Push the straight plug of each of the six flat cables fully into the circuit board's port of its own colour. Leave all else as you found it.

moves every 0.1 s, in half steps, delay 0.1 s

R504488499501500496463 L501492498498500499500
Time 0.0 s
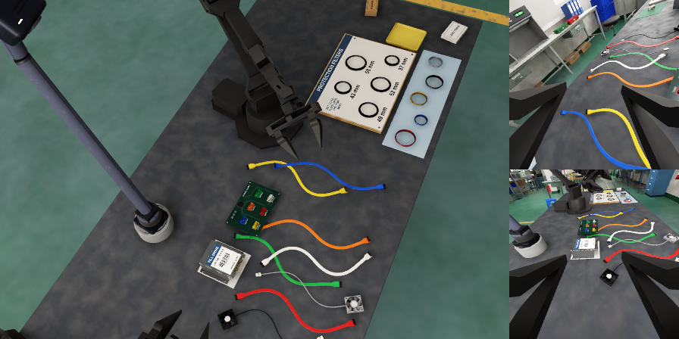C558 R445769324537536585591504459066 L514769429539537416411540477066

R508488506496492491500 L498492492504506491500
R517486519489478480500 L492494485512518481500
R527488535478458468500 L483496479523532466500
R534490549469442456500 L476498475531546449500
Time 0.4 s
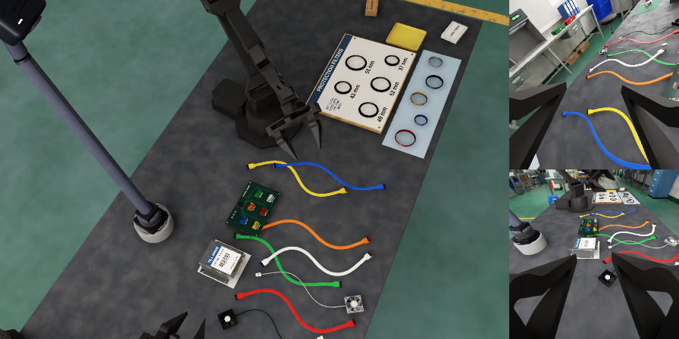C558 R446769325534538586593498464038 L513770428536539415413546484066

R541494558461430450500 L473502473536554442500
R541496562458426446500 L469504472539560437500
R544498564458424446500 L469504472537564438500
R544498564458424446500 L467504473535566438500
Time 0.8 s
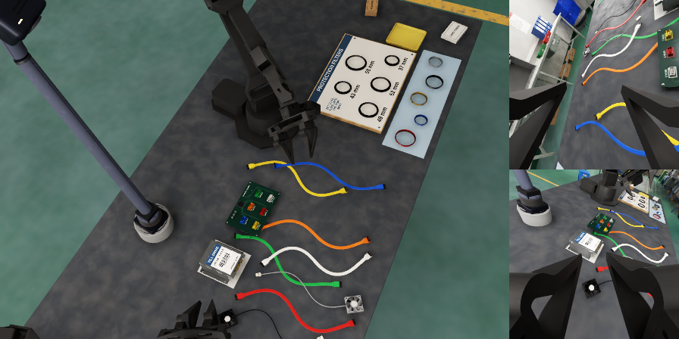C558 R453770335510552585593466510029 L507773424523549416436573526066

R543500562458424446500 L467504475532570437500
R543500560458424444500 L467506473529570440500
R545506559456424447500 L467506473527572442500
R549516558456424447500 L469506472526574445500
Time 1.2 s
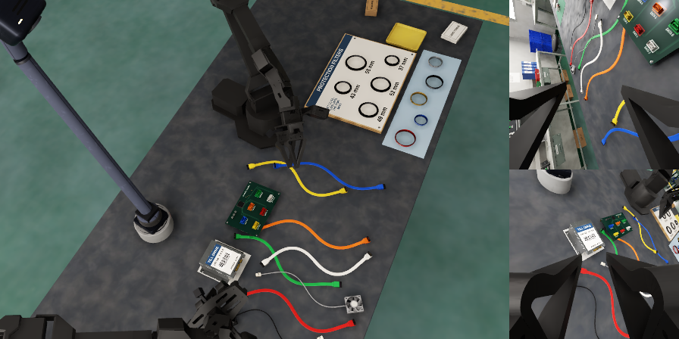C558 R459772344494570571566450555029 L502776421509560420481580558066

R551526558455424449500 L469504474524576445500
R551536558455422451500 L470504476522578445500
R551540558454422453500 L470504476521578448500
R551544560454422453500 L469506474519580450500
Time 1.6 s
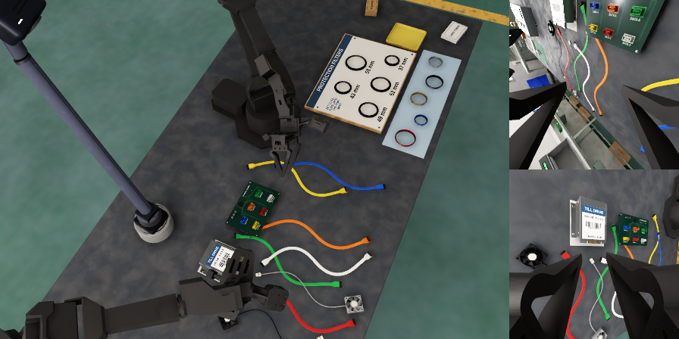C558 R466778352489586550528454584029 L497778419497569428526570566066

R552544562454424453500 L471506474515582451500
R552540562454424453500 L471506474514584454500
R550534556459430456500 L474506475512586454500
R544524547464442461500 L474504475512586456500
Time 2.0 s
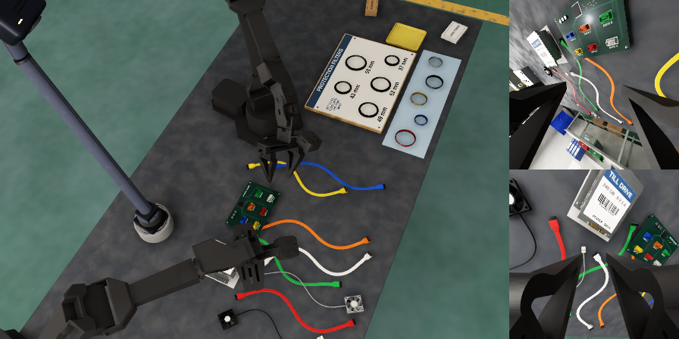C558 R473788362495597522478477595029 L492781416486579440571550549066

R537514534474458469500 L474504475511588458500
R530504522482472477500 L472504476509588461500
R522494513490482486500 L472506476508588463500
L472506476506588464500
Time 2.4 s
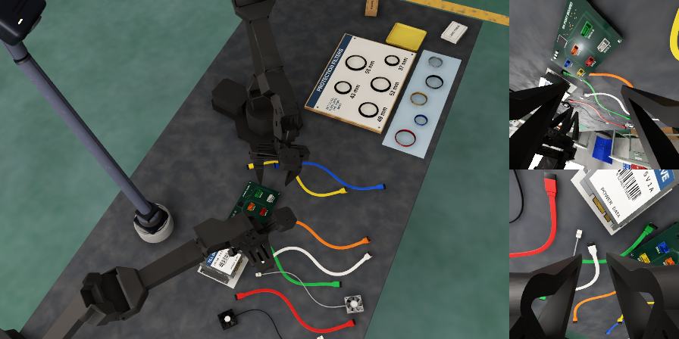C558 R478793368505600507454496588029 L488783413479587455596528508066

L472506476506590466500
R507482503501498494500 L472504476504592466500
L472504476505592468500
L474504477505592470500
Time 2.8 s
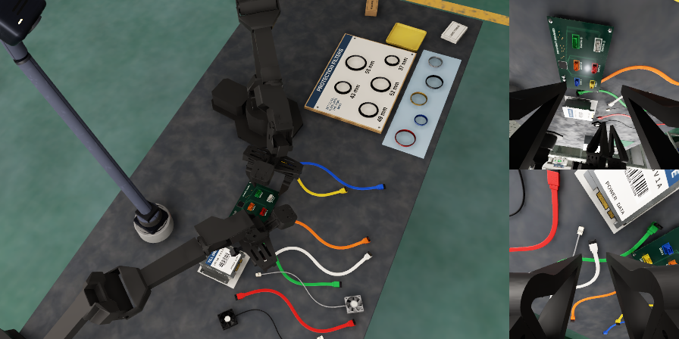C558 R479794368507600506451498587029 L482786410477593473588508454066

L476502479504584474500
L481500480503570479500
L486498483503552485500
L488496484502536489500
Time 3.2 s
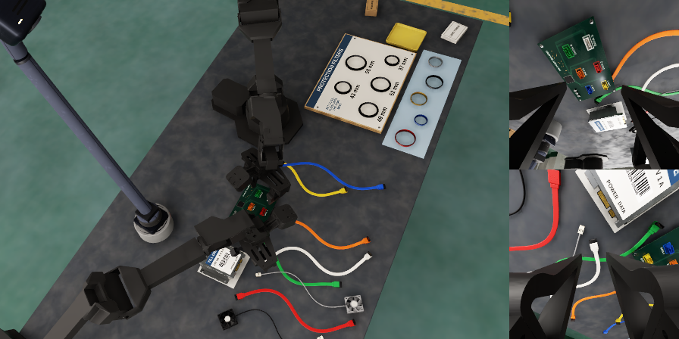C558 R479794368507600506451498587029 L479788408480597486561501421066

L493494487499524494500
hold
hold
L500490490498502499500
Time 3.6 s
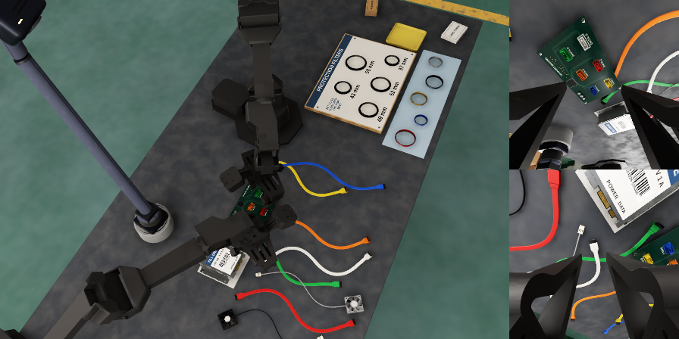C558 R479794368507600506451498587029 L478788408481598489553500415066

hold
hold
R503484503 L501488494494498501460
R503498503501500496500 L514470497485490508500
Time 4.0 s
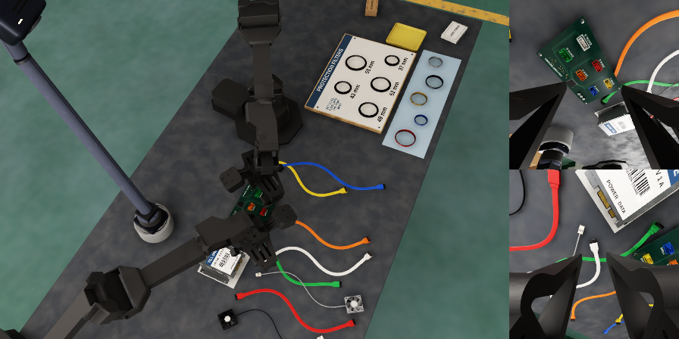C558 R479794368507600506451498587029 L478788407482598489553500415065

R503514503501502498500 L531448503475478514500
R505526503 L556420511461464526500
R507534503500504498500 L574400515453452534500
R509542502 L583392519450446539500
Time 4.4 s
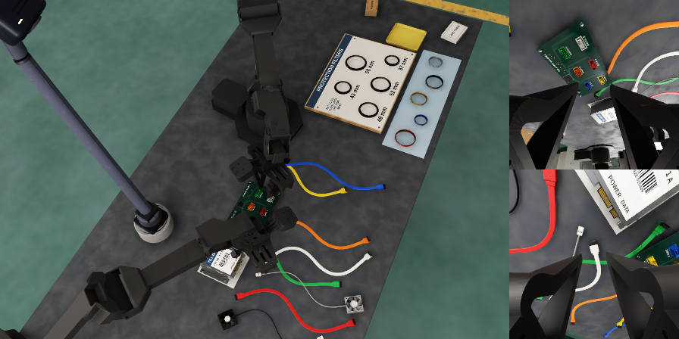C558 R479798368507600505452499588029 L485779409474592471565495424029

R510544500500504500500 L585388519448444541500
R508538500 L583386519449444543500
R508530500 L582388517448446541500
R508516498 L571398514453452536500
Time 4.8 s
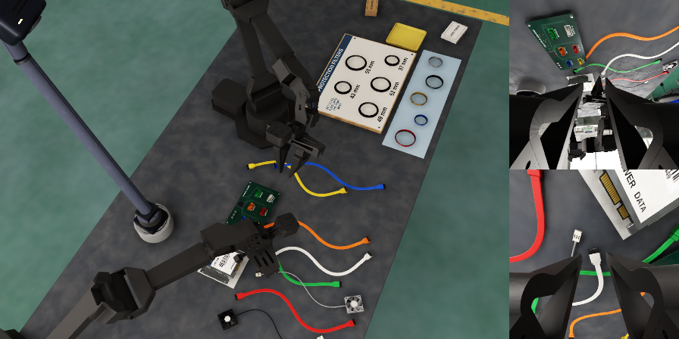C558 R480806368506600504453499588029 L498765412469576443584494446026

R506506499 L559412513460460530500
L539434509470472521500
L526452506479482515500
R504492499501502498500 L513468501
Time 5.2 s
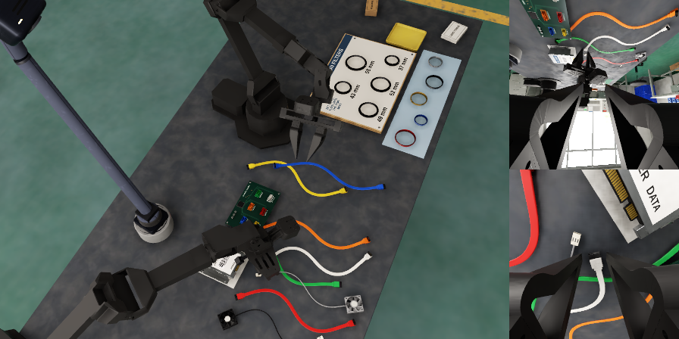C558 R480808368506600504453499588029 L508752414473557422595501468026

hold
L500484500494498499500
hold
L500488500
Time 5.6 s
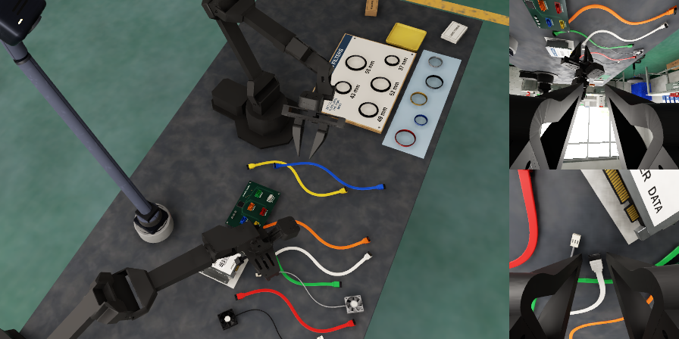C558 R480809367506600504453499588029 L509751414473555421595502469026

hold
R506486501
R509484502503500497500
R511482504503498495494
R513482503
R513482503503498495500
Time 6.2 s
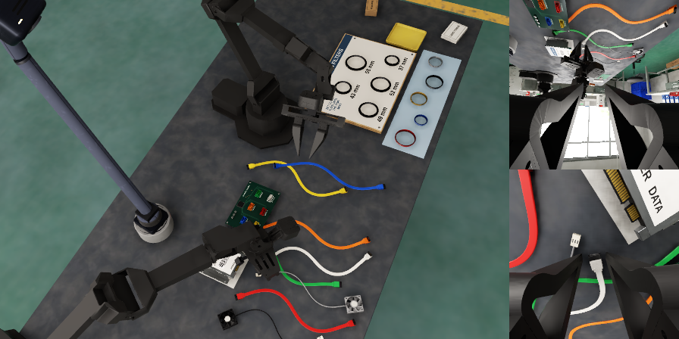C558 R480809368506600505453499588024 L509751414473555421595502469026

hold
R511482502501500498477
hold
hold
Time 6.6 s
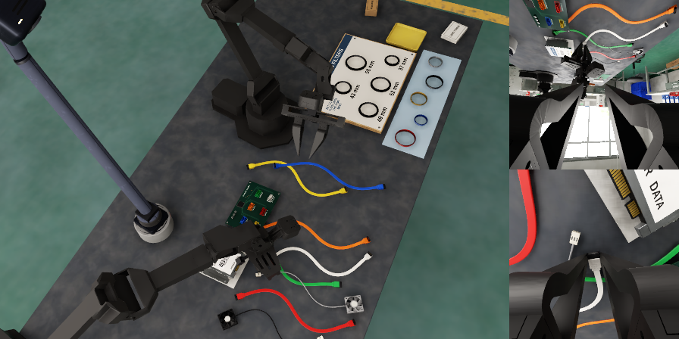C558 R481809368506600505452499588014 L509751414473555421595502469026

R508482500503500495500
hold
hold
R503456497
R498432492503502495500
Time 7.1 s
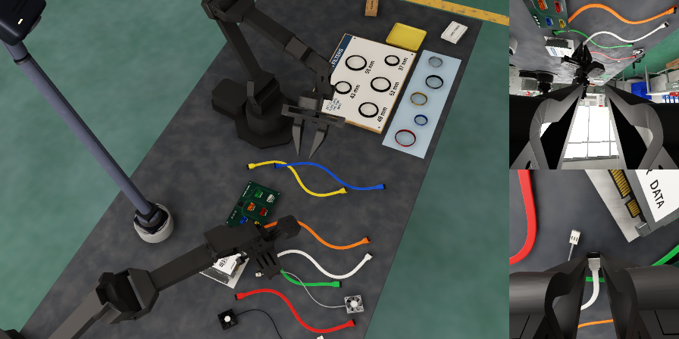C558 R481809368506600505452499588014 L509751414473555421595502469026

R487412487501502498500
R475392483500502500500
R464386478499500504500
R455392474496500509500
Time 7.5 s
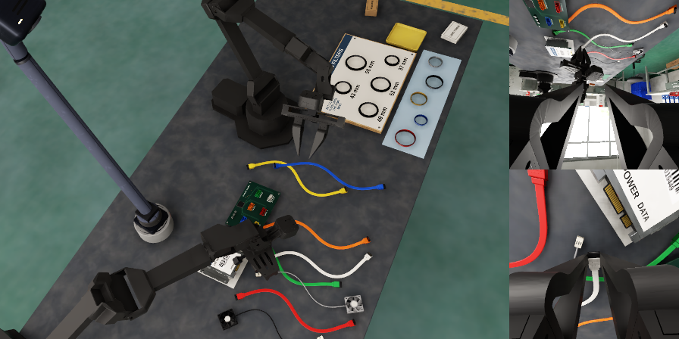C558 R477803366503600503452499588014 L509751414473555421595502469026

R455402474495500512500
R460412477496500509500
R469426481497500507500
R480436486500500502500
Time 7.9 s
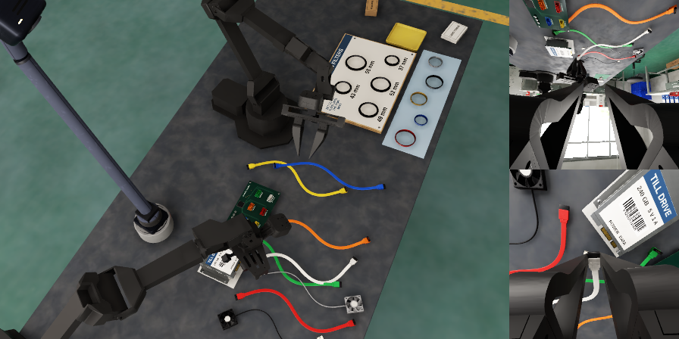C558 R471795362494600498452499588014 L509751414473555421595502469026

R490446492
hold
hold
hold
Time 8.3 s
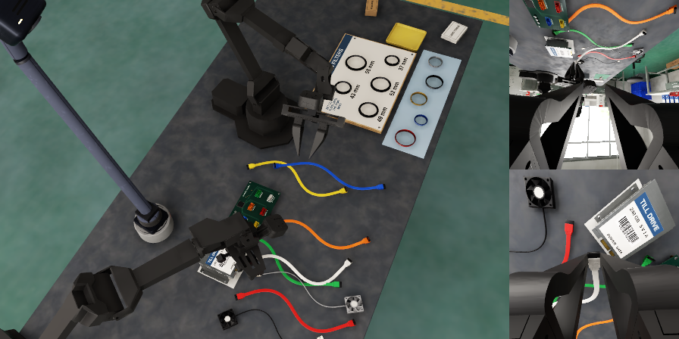C558 R468792360490599496452499588014 L509751414473555421595502469026

hold
hold
hold
hold
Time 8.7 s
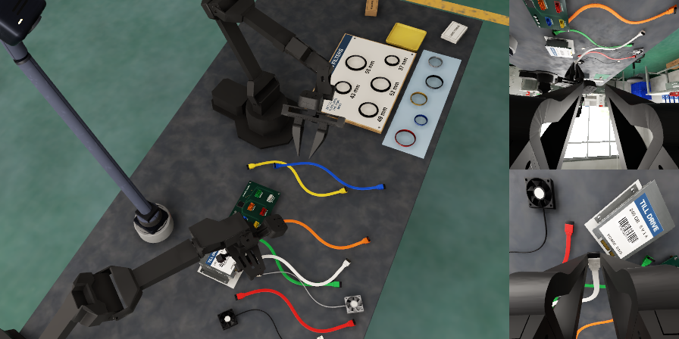C558 R468792360490599496452499588014 L509751414473555421595502469026

R516438506510488483500 L490474492491508481495
R531416511516474472500 L478458485486518460500
R546386520523456458500 L460442470483534436500
R555362522527444448500 L447430459479544421500
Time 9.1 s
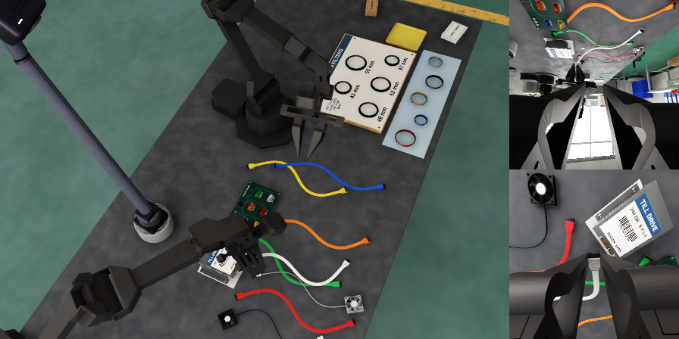C558 R470789362496600500444498583014 L507749413475555421593491464021

R557344522530436444500 L441426452479550412500
R557334522531434441500 L441426450478552409500
R554330518531434441500 L442432446479552410500
R551330517529436442500 L443438444481552410500
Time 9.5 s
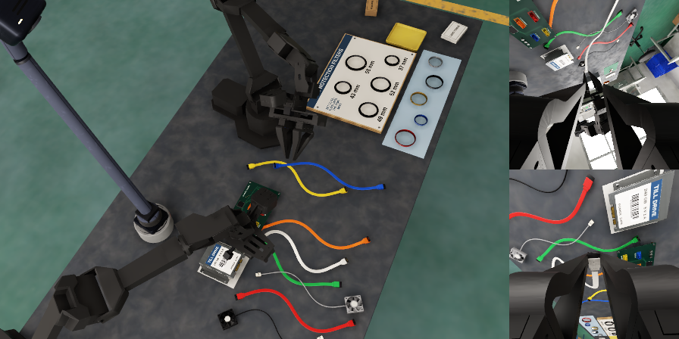C558 R477774365516598514421504561014 L498742407478559422570454445021

R543330518529434440500 L443438442481552412500
R533330519527434440500 L443438442481552412500
R514340517523432443500 L442438440478550415500
R495354514518434446500 L448444436477546421500
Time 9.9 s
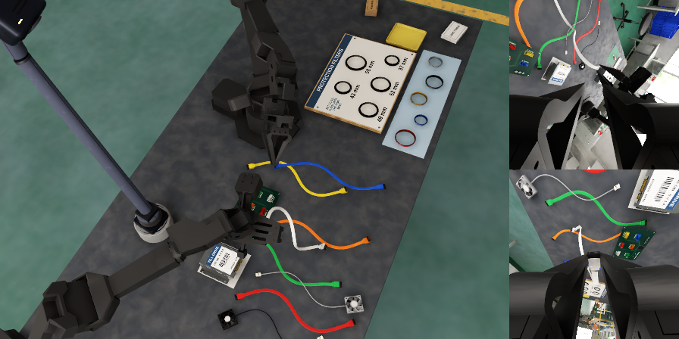C558 R485755368532587539406525523014 L487733398485562423514424437021

R478374509514440454500 L458462434481536439500
R466396506511452460500 L470480433485524456500
R464422502508466473500 L482496441490512476500
R469438501508478480500 L490504449
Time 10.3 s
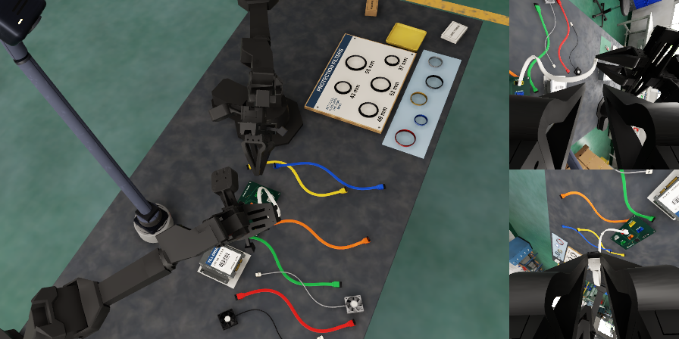C558 R483742370533577554411544492014 L481730388489560421476421443021

R477448499 L495502460
L497498470
hold
hold
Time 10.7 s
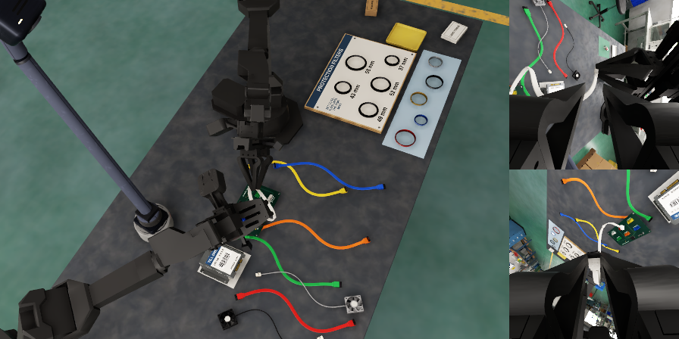C558 R480741371532576557413547486014 L480733383490560421473422444021

L498482492
hold
hold
hold
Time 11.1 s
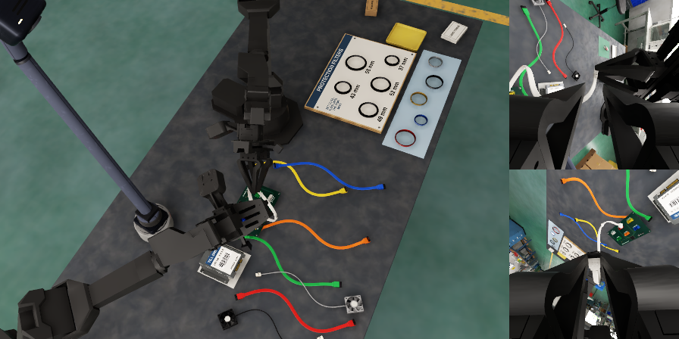C558 R480741371532576557413547486014 L480734382490560421473422444021

hold
hold
hold
hold
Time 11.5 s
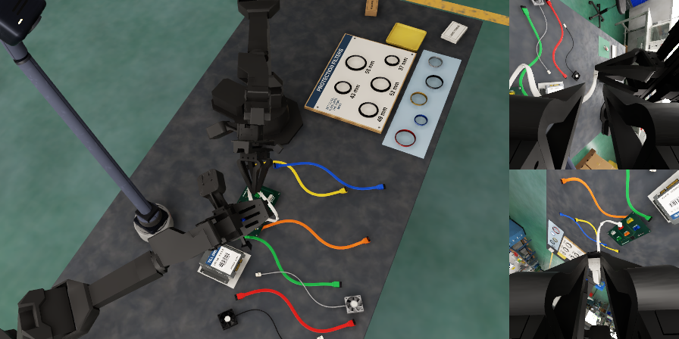C558 R480741371532576557413547486014 L480734382490560421473422444021

hold
hold
hold
hold
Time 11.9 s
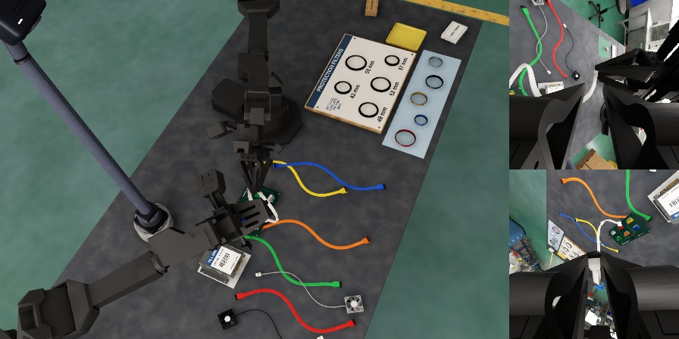C558 R480741371532576557413547486014 L480734382490560421473422444021

hold
hold
L495486487
L493494477496500501500
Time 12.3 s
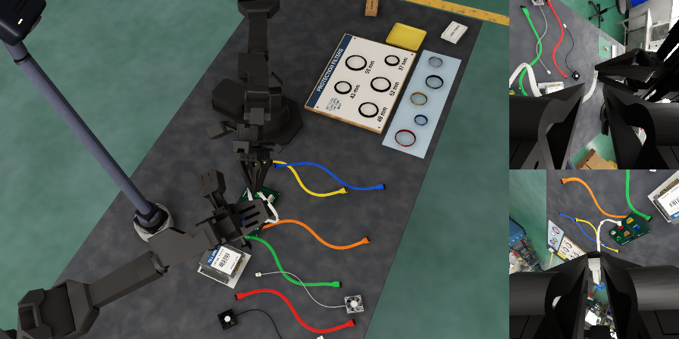C558 R480741371532576557413547487014 L480734382490560421473422444021

L490502465497498503500
L489506462
L491504463497498503500
L493500469
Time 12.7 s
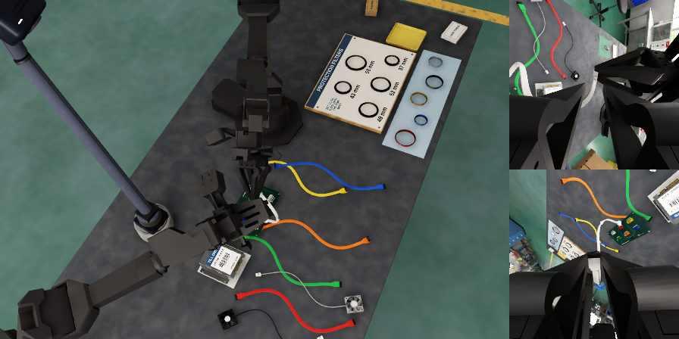C558 R480741371532576557413547487014 L479737378490561421474422443021

L494492475496500501500
L496488482496500501500
L495484487
hold
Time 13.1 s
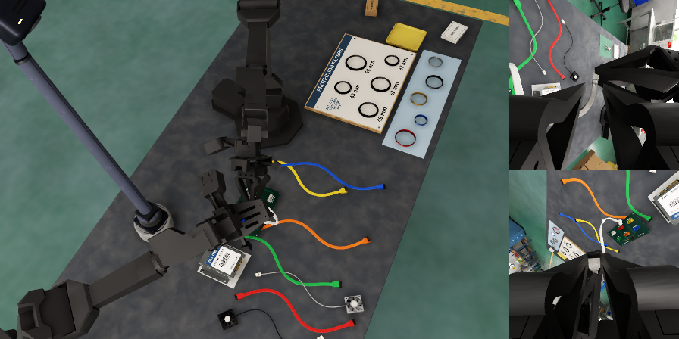C558 R481741370532576557413547487014 L478739374490562422474423442021

hold
hold
hold
hold
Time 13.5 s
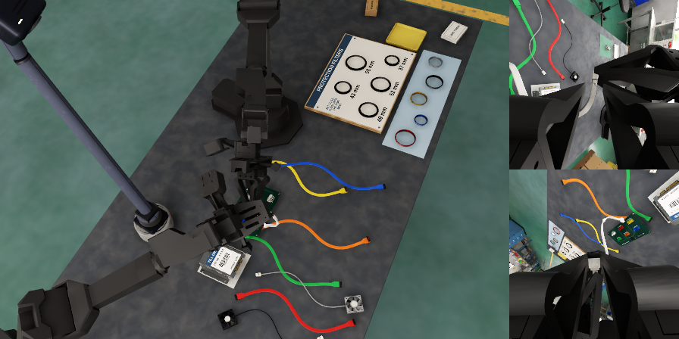C558 R481741370532576557413547487014 L478739374490562422474423442021

hold
hold
hold
hold
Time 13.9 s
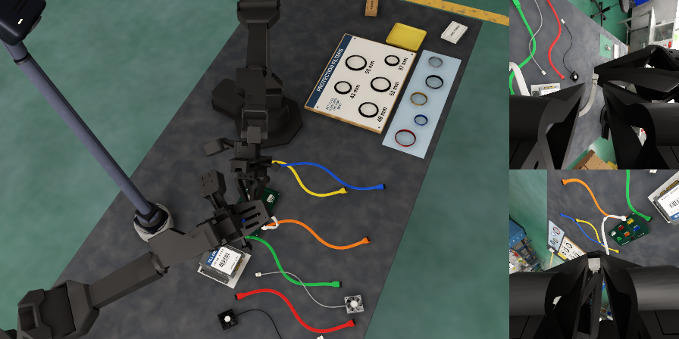C558 R481741370532576557413547487014 L478739374490562422474423442021

hold
hold
hold
hold
